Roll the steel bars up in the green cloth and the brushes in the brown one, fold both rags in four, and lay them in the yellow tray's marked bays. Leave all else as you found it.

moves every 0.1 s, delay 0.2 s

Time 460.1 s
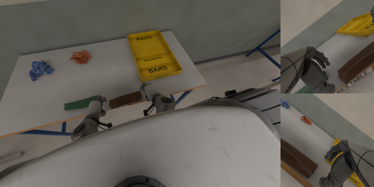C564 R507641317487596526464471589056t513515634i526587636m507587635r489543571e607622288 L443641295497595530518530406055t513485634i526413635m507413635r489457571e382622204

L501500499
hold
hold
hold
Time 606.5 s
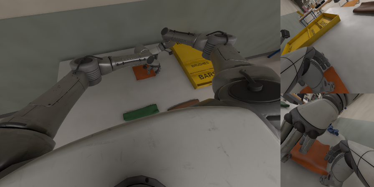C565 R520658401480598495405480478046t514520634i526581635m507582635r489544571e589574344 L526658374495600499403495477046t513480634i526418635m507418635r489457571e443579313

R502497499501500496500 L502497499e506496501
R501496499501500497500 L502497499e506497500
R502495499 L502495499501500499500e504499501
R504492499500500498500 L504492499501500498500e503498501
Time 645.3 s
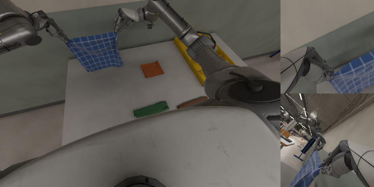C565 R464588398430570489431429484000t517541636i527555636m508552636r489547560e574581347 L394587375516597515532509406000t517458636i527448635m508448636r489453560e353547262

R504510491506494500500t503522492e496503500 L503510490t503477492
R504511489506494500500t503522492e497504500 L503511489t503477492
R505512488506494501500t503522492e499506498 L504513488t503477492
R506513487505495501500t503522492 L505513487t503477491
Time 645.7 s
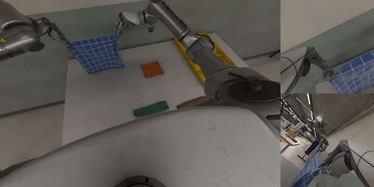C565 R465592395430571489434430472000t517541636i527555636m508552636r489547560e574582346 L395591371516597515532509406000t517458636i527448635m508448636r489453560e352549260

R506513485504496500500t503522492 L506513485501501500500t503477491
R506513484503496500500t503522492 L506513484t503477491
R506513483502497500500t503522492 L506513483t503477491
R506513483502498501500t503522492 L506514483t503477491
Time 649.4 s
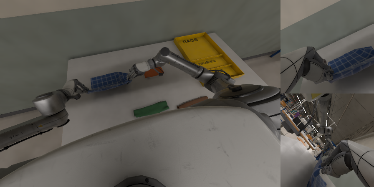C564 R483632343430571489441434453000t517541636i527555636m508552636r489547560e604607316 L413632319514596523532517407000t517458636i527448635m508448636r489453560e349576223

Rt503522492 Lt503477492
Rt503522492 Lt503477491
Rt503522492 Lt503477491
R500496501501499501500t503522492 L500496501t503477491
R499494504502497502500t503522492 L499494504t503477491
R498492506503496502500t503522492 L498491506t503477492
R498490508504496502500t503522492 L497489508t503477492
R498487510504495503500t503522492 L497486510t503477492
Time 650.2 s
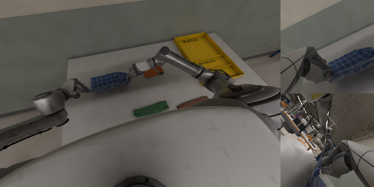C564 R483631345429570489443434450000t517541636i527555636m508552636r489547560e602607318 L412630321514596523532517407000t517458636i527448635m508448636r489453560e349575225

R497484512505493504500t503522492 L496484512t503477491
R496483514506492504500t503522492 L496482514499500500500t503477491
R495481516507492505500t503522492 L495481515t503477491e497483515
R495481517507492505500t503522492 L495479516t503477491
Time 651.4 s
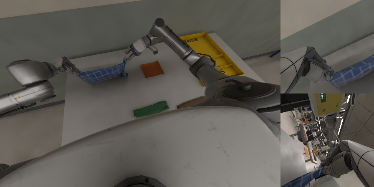C564 R477609364422559481477444420000t517541636i527555636m508552636r489547560e580597337 L406608340515597520532515406000t517458636i527448635m508448636r489453560e347558239

R495482516506493504500t503522492 L495481516500500499500t503477492
R495483516506494504500t503522492 L495482516499500499500t503477492e502487514
R495484516506494504500t503522492 L495483516t503477492
R495484516506495503500t503522492 L496483516499500500500t503477491
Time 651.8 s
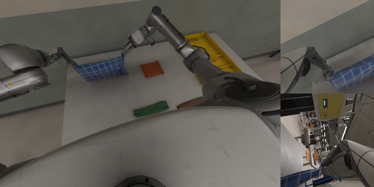C564 R474601371420556478490450414000t517541636i527555636m508552636r489547560e571591343 L403601347516597519532513406000t517458636i527448635m508448636r489453560e347553243

R495484515506495503500t503522492 L496484515t503477491
R495484515506495503500t503522492 L495483516t503477491
R496484515506495503500t503522492 L495483515499500500500t503477491
R496485515505495503500t503522492 L495484515t503477491
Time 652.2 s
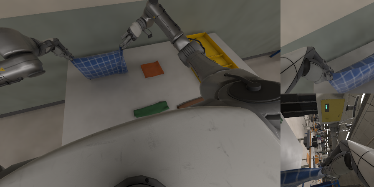C565 R472595378419553476499457410000t517541636i527555636m508552636r489547560e562584348 L401595354516597517532511406000t517458636i527448635m508448636r489453560e348550248

R496486514505495503500t503522492 L496485514t503477492
R496487513505496503500t503522492 L496486513500500500500t503477492
R496488510505496502500t503522492 L497487511t503477492
R497489508504497502500t503522492 L497489509t503477491
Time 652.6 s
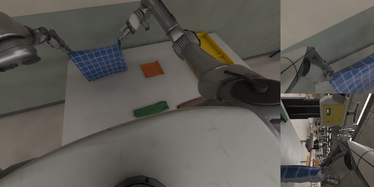C565 R470589384418551473508464407000t517541636i527555636m508552636r489547560e553576352 L399589360517597516532510406000t517458636i527448635m508448636r489453560e350547252

R498491507503497502500t503522492 L498491507500499500500t503477491
R499494505503498501500t503522492 L499493505t503477491
R500495502t503522492 L500495503500500500500t503477491
R501497500501500500500t503522492 L501497501t503477491
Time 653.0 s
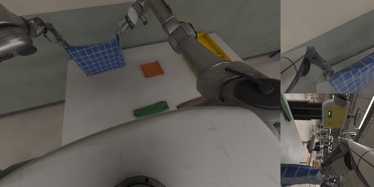C565 R468585389418550472514469406000t517541636i527555636m508552636r489547560e546569353 L397585364517597516532509406000t517458636i527448635m508448636r489453560e350545255

Rt503522492 Lt503477491
Rt503522492 Lt503477492
Rt503522492 Lt503477492
Rt503522492 Lt503477492
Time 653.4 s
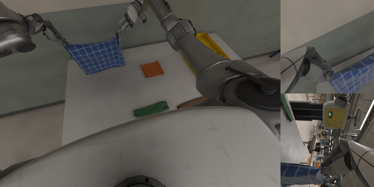C565 R468585389418550472514470406000t517541636i527555636m508552636r489547560e545568354 L397584365517597515532509406000t517458635i527448635m508448636r489453560e351545256

Rt503522492 Lt503477491
R502499498t503522492 Lt503477491
Rt503522492 L502500499t503477491
Rt503522492 Lt503477491
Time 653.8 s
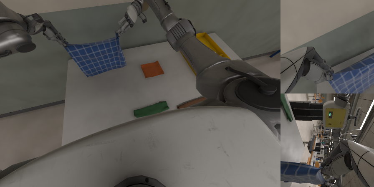C565 R468585389418550472514470406000t517541636i527555636m508552636r489547560e545568353 L397584365517597515532509406000t517458636i527448635m508448636r489453560e351545256

Rt503522492 L501499499t503477491
Rt503522492 Lt503477492
Rt503522492 Lt503477492
Rt503522492 Lt503477492
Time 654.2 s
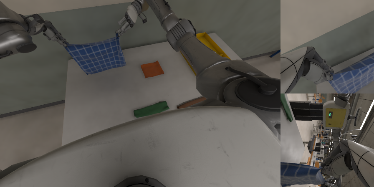C565 R468585389418550472514470406000t517541636i527555636m508552636r489547560e545568353 L397584365517597515532509406000t517458635i527448635m508448636r489453560e351545256

Rt503522492 Lt503477491
Rt503522492 Lt503477491
Rt503522492 Lt503477491
Rt503522492 Lt503477491
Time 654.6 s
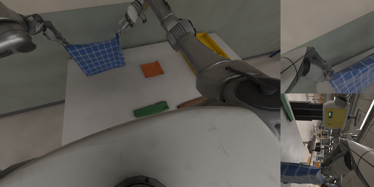C565 R468585389418550472514470406000t517541636i527555636m508552636r489547560e545568353 L397584365517597515532509406000t517458636i527448635m508448636r489453560e351545256

Rt503522492 Lt503477491
Rt503522492 Lt503477491
Rt503522492 Lt503477492
Rt503522492 Lt503477492
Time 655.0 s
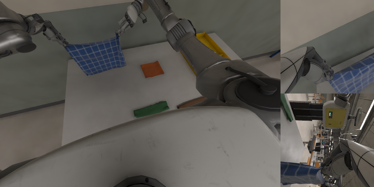C565 R468585389418550472514470406000t517541636i527555636m508552636r489547560e545568353 L397584365517597515532509406000t517458635i527448635m508448636r489453560e351545256

Rt503522492 Lt503477492
Rt503522492 Lt503477491
Rt503522492 Lt503477491
Rt503522492 Lt503477491
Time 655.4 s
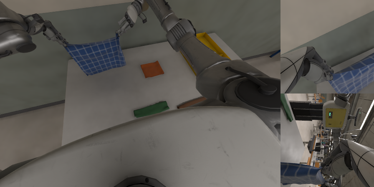C565 R468585389418550472514470406000t517541636i527555636m508552636r489547560e545568353 L397584365517597515532509406000t517458636i527448635m508448636r489453560e351545256

Rt503522492 Lt503477491
Rt503522492 Lt503477491
R502501497t503522492 L502502498t503477492
R503505495t503522492 L502505497t503477492
R503511494t503522492 L503510495t503477492
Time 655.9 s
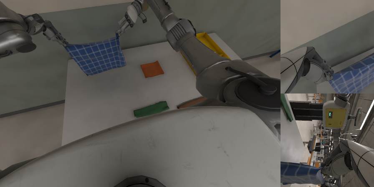C565 R468585389418550472514470406000t517541636i527555636m508552636r489547560e546568353 L397584365517597515532509406000t517458636i527448635m508448636r489453560e351546255

R504516492t503522492e503508499 L503515493t503477491e500506499
R504518489t503522492 L504519490499500500500t503477491
R505518487t503522492 L505519488t503477491
R506518485t503522492 L506518486499500500500t503477491
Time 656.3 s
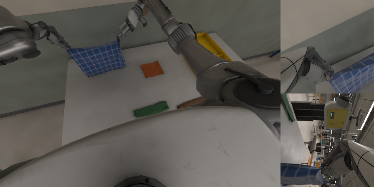C565 R469591387418550472514470406000t517541636i527555636m508552636r489547560e549573352 L398590362517597515532509406000t517458636i527448635m508448636r489453560e350548254

R507517483t503522492 L506516484499500500500t503477491
R508516482t503522492 L506515482499500499500t503477492
R508515481t503522492 L507515482498500499500t503477492
R507515481t503522492 L507515482t503477492
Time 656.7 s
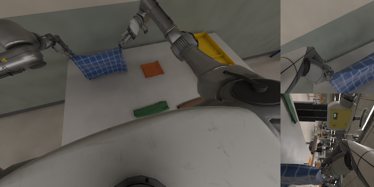C565 R471599380418550472514470405000t517541636i527555636m508552636r489547560e556582349 L400598356517598514532507406000t517458636i527448635m508448636r489453560e349551250

R507515482t503522492 L507516482498500499500t503477491
R507515482t503522492e512513492 L506516482498500499500t503477491
R507515481t503522492e513512492 L507515482t503477491
R508515481t503522492 L507515482498500500500t503477491
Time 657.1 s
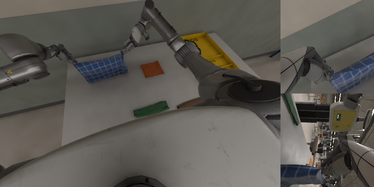C564 R474606373418550473514470405000t517541636i527555636m508552636r489547560e563590345 L403605349519598511532505406000t517458636i527448635m508448636r489453560e348554246

R508515481t503522492 L507515481497500500500t503477491
R507515481t503522492 L507515481t503477491
R507515481t503522492 L507515481498500499500t503477492
R507514481t503522492 L507515481498500499500t503477492
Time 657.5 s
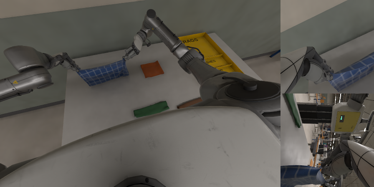C564 R476612365418550473514470405000t517541636i527555636m508552636r489547560e569596341 L405612341519598508532502405000t517458635i527448635m508448636r489453560e348558243

R507514481t503522492 L507513481498501499500t503477492
R508513480t503522492 L507513481498501499500t503477491e499503493
R508512479t503522492 L507513480498500499500t503477491
R508512479t503522492 L507512480498500500500t503477491
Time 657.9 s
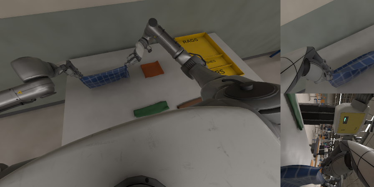C564 R479619358418550473514471405000t517541636i527555636m508552636r489547560e575602335 L408618334520598506532499405000t517458636i527448635m508447636r489453560e347560239

R508513479t503522492e511508489 L507512480498500500500t503477491
R508513480t503522492e511507489 L507513480498500499500t503477491
R507512480t503522492e510508489 L508512479498500499500t503477492
R507512479t503522492 L508512479498500499500t503477492
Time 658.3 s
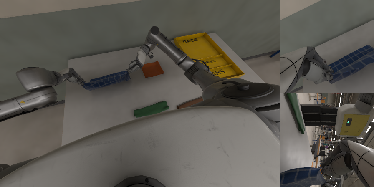C564 R482624349418550473514470405000t517541636i527555636m508552636r489547560e580606330 L411624326521598503532496405000t517458635i527448635m508448636r489453560e347562235

R508512479t503522492 L507512480497500499500t503477492
R508511480t503522492 L507512481t503477491
R507511482t503522492 L507511482498500500500t503477491
R505509485t503522492 L506509485t503477491
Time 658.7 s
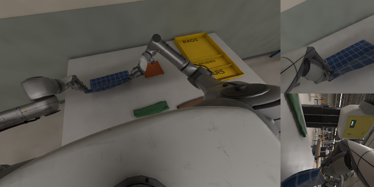C564 R485629341418550472514470405000t517541636i527555636m508552636r489547560e585610324 L413629317522597500532493406000t517458636i527448635m508447636r489453560e347565231

R504506489t503522492 L504506489499500500500t503477491
R503503493t503522492 L502504493t503477491
Rt503522492 Lt503477491
R501500499t503522492 Lt503477491
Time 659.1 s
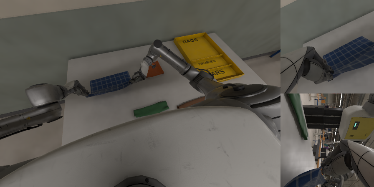C564 R486633337418550472514470405000t517541636i527555636m508552636r489547560e588613321 L415632313522597499532492406000t517458636i527448635m508448636r489453560e347567229

Rt503522492 Lt503477491
Rt503522492 Lt503477491
Rt503522492 L501499499t503477492
Rt503522492 Lt503477492
R500499500t503522492 Lt503477492
Rt503522492 Lt503477491
Rt503522492 Lt503477491
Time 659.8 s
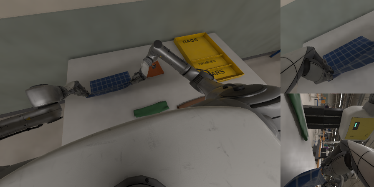C564 R486633336418550472514470406000t517541636i527555636m508552636r489547560e588613321 L415632313522597499532491406000t517458636i527448635m508447636r489453560e347567228

Rt503522492 Lt503477491
Rt503522492 Lt503477491
Rt503522492 L501499500t503477491
R500500502499501499500t503522492 L500500503499500500500t503477491
R498501506497502498500t503522492 L498501507498500499500t503477491
R496502511495503497500t503522492 L496502511496500498500t503477492
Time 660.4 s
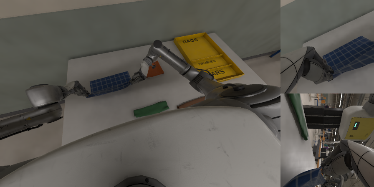C564 R486633337418550472513470406000t517541636i527555636m508552636r489547560e587613321 L415632313522597498532491406000t517458635i527448635m508448636r489453560e347567229

R495503514494504496500t503522492 L494503515495500498500t503477492
R494503516493506495500t503522492 L494503517495500499500t503477492
R494503517493506494500t503522492 L494503518494500498500t503477491e501494520
R494503517493506494500t503522492 L494503518494500498500t503477491e502494521
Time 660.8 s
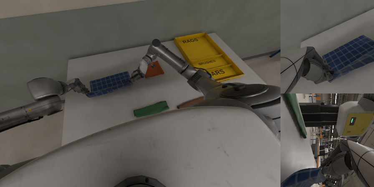C564 R484634343420553472506461408000t517541636i527555636m508552636r489547560e584612324 L413634319525597492532484406000t517458636i527448635m508447636r489453560e348566234

R494504516493506494500t503522492 L493504518495500498500t503477491e503496520
R494504515493507494500t503522492 L494505517495500499500t503477491
R494505515494507494500t503522492e491495508 L495505516495500499500t503477492
R495506514494506494500t503522492 L495505515495500499500t503477492
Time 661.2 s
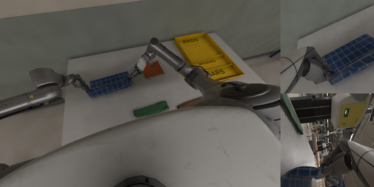C564 R481636350422557473494451413000t517542635i527555636m508552636r489547560e579611327 L410636326528595483531475408000t517458635i527448635m508447636r489453560e348564242

R496506513494506494500t503522492 L495507514495500498500t503477492
R495506513494507494500t503522492 L495507514496500499500t503477491
R495506513495507493500t503522492 L495507514496500499500t503477491
R495506513495507493500t503522492 L496506514496500499500t503477491
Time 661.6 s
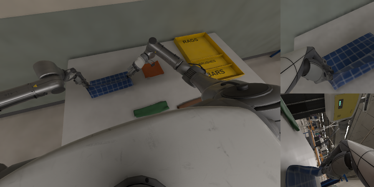C564 R478639356425561475482444419000t517542635i527555636m508552636r489547560e576609329 L408639332530592476530467410000t517458636i527448635m508447636r489453560e350564249

R496506513494507494500t503522492 L496507514495500499500t503477492
R495507513494507494500t503522492 L495507515495500499500t503477492
R495507513494507494500t503522492 L495508515496499499500t503477492
R496508513495507494500t503522492 L495509514497499499500t503477491
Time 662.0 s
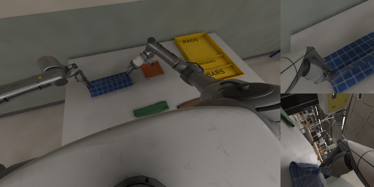C564 R476643362429566476469440427000t517542635i527555636m508551636r489547560e573608331 L405642339532590470529460413000t517458636i527448635m508447636r489453560e353565256

R496509513495507494500t503522492 L496510513497500499500t503478491
R496510512495507493500t503522492 L496510513496500499500t503478491
R496510512495508493500t503522492 L496511513496500499500t503477492
R496509512495507494500t503522492 L496510513497500499500t503477492
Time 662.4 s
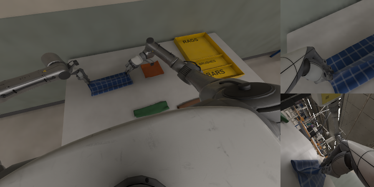C564 R474647368433570477457437435000t517542635i527555636m508551636r489547560e569607332 L403647344534587465529455416000t517458635i527448635m508447636r489453560e356568262

R496508510496506495500t503522492e490495506 L497509511498500499500t503477492
R497506507497505496500t503522492e492495505 L498506508498500500500t503477492
R499503504t503522492 L498504504t503478492
R500500501500502499500t503522492 L500501501500500500500t503478492
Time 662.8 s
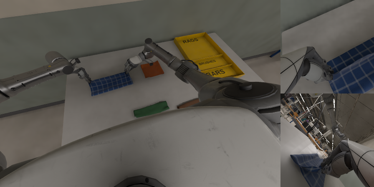C565 R473651372436574478446437444000t517542635i527555636m508551636r489547560e566606334 L402651349536585461528450418000t517458636i527448635m508447636r489453560e359570267

Rt503522492 Lt503478492
R501499499t503522492 Lt503478492
Rt503522492 Lt503478492
Rt503522492 Lt503478492
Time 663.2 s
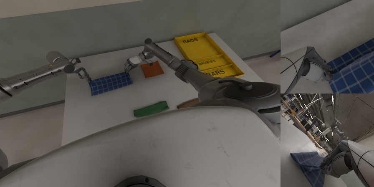C564 R472652373437574479445437445000t517542635i527555636m508551636r489547560e566606334 L402652350536585461528450418000t517458636i527448635m508447636r489453560e359570268

Rt503522492 Lt503478492
Rt503522492 Lt503478492
Rt503522492 Lt503478492
R501500499t503522492 L500500499t503478492
R500501500499501499500t503522492 L500501500499500500500t503478492
R499503502498502499500t503522492 L500504502497500499500t503478492
R499506504497503498500t503522492 L499507504495500499500t503478492
R499508506497504498500t503522492 L499509505494500499500t503478492
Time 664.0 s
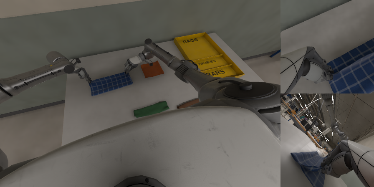C564 R472652373437575479444437446000t517542635i527555636m508551636r489547560e565606334 L401652350536584460528449418000t517458636i527448635m508447636r489453560e360571269

R499509507497505497500t503522492 L499510505494500498500t503478492
R499509506497506497500t503522492 L499510505494500498500t503478492
R498509505497505497500t503522492 L499509504495500498500t503478492
R499508505497504498500t503522492 L500507504496500499500t503478492
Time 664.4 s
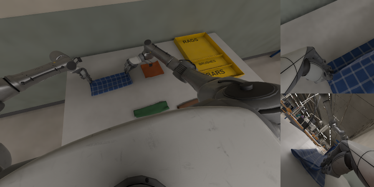C565 R471656376438576479439437453000t517542635i527555636m508551636r489547560e562606334 L401657352538579453526441423000t517458636i527448635m508447636r489453560e365573274

R499504504498503498500t503522492 L499505502496500499500t503478492
R500502502499502499500t503522492 L500503501t503478492
Rt503522492 L500501500t503478492
Rt503522492 Lt503478492
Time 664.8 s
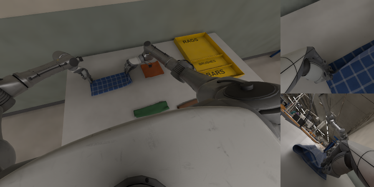C565 R471659378439577479435437459000t517542635i527555636m508551636r489547560e560606334 L400660353540575447524436427000t517458636i527448635m508447636r489453560e368575278

Rt503522492 Lt503478492
Rt503522492 Lt503478492
Rt502519493i496491497m498494496r500499501 Lt502480493i497508497m498508495
R500498498t500507496i498501499m499504498r500498504 L501498498t500493496i499497500m499498497r500502504
R499497498t498492499i500512500m500517500r500497508 L501497497t498508499i500486501m499484500r500503508e501497503
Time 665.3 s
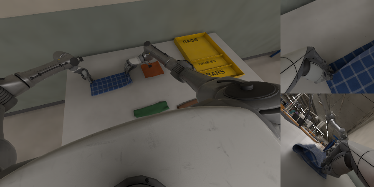C565 R471660379439576479434437459000t517542635i527555636m508551636r489547560e560606334 L400660353540575447525436427000t517458636i527448635m508447636r489453560e368575278

R499497497t498486499i500517500m500521500r500500507 L501497496t498515499i499481500m500481500r500501508
R498496497t497484500i500519499m500519501r500499506 L501497497t497517499i499480498m500481500r500501506
Rt498490500i499511499m499509500r500499504 L501497497t498510500i499488499m500487500r500501504
R499497498t499497500i499503499 L501498497m500488501
